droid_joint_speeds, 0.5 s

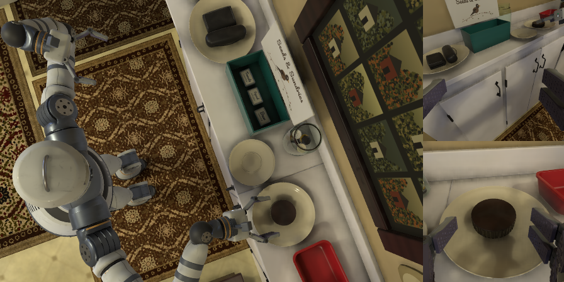R joints 151 63 61 119 48 64 77, 553 -312 53, 89 -15 -42, -17 -99 0, 98. L joints 58 66 -125 136 119 103 23, 241 286 155, 79 -51 -33, -57 -82 -9, 120. Torso joints 397. Camera 428 -145 1134, 3 10 -99, 94 -34 0

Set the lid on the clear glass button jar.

[-0.17, -0.14, -0.04, -0.28, -0.10, -0.20, 0.04, 0.21, 0.00, 0.00, 0.00, 0.00, 0.00, 0.00, 0.00, 0.00, 0.000]
